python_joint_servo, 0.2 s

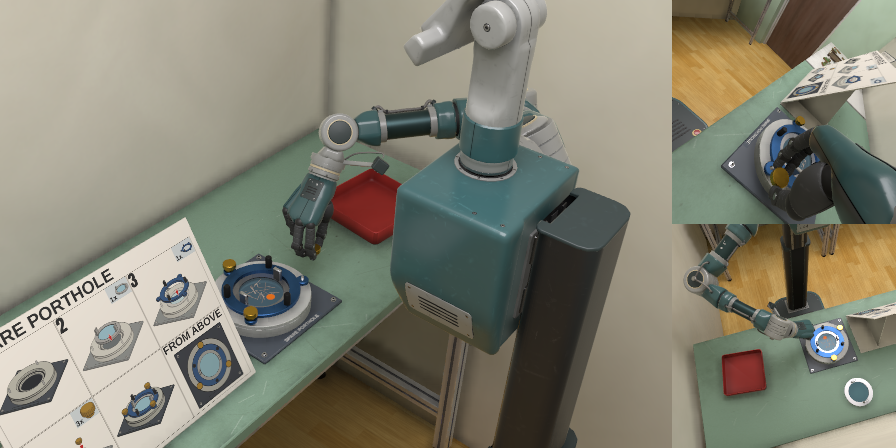R joints 55 58 -70 106 101 -64 -61, 437 -130 103, 0 -1 -100, -13 99 -1, 18, tips 15 29 124, 24 63 126, 6 62 125, -10 43 56, -22 42 51. Torso joints 792. Base. Camera -365 871 1112, 48 -64 -60, -78 -62 3
arm.servo_j([0.960, 1.005, -1.223, 1.844, 1.760, -1.117, -1.056])
arm.gripper.move(0.018)
arm.move_thumb(0.015, 0.029, 0.124)
arm.move_index(0.024, 0.063, 0.126)
arm.move_middle(0.006, 0.062, 0.125)
arm.move_ring(-0.010, 0.043, 0.056)
arm.move_little(-0.022, 0.042, 0.051)
torso.move(0.792)
base.move(0.000, 0.000, 0.000)

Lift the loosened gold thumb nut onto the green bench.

arm.servo_j([0.904, 1.116, -1.211, 1.962, 1.615, -0.914, -0.720])
arm.gripper.move(0.003)
arm.move_thumb(0.017, 0.042, 0.121)
arm.move_index(0.022, 0.054, 0.123)
arm.move_middle(0.006, 0.056, 0.123)
arm.move_little(-0.021, 0.042, 0.051)
